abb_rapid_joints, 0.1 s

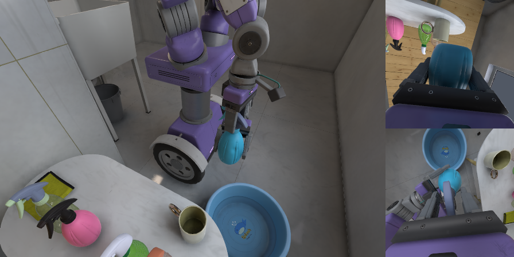R joints 45 18 18 130 -48 32 -158, 311 -346 691, 0 0 -100, -17 -98 0, 51. L joints -54 97 -14 91 -31 -69 6, 312 -357 578, 14 -96 -26, 99 14 0, 83. Torso joints 29. Camera 393 -740 1025, -36 64 -68, 88 47 -2
T_ROB_R: MoveAbsJ [45.1,18.2,17.6,129.8,-48.0,31.8,-157.5], vmax, fine, tool0;
T_ROB_R: g_MoveTo 51.5;
T_ROB_L: MoveAbsJ [-53.6,96.8,-14.0,90.6,-30.5,-68.5,6.4], vmax, fine, tool0;
T_ROB_L: g_MoveTo 82.8;
Set_torso [28.6];

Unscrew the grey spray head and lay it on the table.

T_ROB_R: MoveAbsJ [45.6,11.0,20.4,128.8,-37.4,37.9,-156.0], vmax, fine, tool0;
T_ROB_L: MoveAbsJ [-53.6,96.9,-14.0,90.5,-30.5,-68.4,6.4], vmax, fine, tool0;
T_ROB_L: g_MoveTo 77.2;
